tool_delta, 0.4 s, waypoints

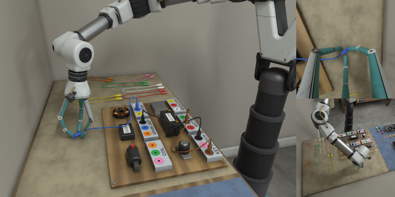R -255 467 666, -13 99 -8, -88 -8 47, 28, tips 0 -22 200, 15 9 199, -19 11 200. Base. Camera 474, 0 44 90, 100 0 0

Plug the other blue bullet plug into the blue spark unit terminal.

R503501506500500500499t500500500i500500500m499500500 B500500500
